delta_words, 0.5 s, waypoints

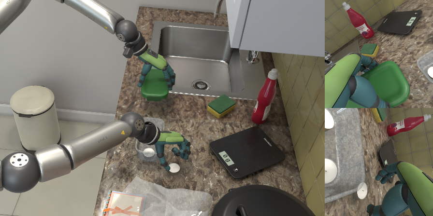R 102 970 787, 35 87 -33, 75 -6 66, 55, tips 15 12 124, 23 82 126, 6 82 125, -10 40 66, -21 39 60. L 30 898 1071, 1 99 -11, -100 2 7, 93, tips 14 8 124, 21 -101 126, 4 -101 126, -13 -100 122, -28 -106 101. Camera 1024, 4 69 73, 100 -6 0

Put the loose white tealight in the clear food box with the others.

R down 15 away 2 tipaway 0 open 1t500499500i500500500m500500500r500500500l500500500 L right 0 close 15t500464502i499520503m501510501r500508501l500500500
